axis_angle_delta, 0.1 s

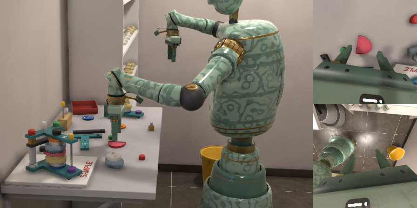R 413 -354 1047, 0 1 -100, 48 -88 -1, 60. L 445 471 900, 0 -1 -100, -16 99 -1, 74. Base. Camera -66 2020 1486, 22 -94 -28, -97 -24 3

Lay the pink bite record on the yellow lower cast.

right position: 0.0 0.0 0.0
left position: 0.1 0.1 -1.0; rotation: 0.00 0.03 -1.00 1.0
base: 0.0 0.0 0.0
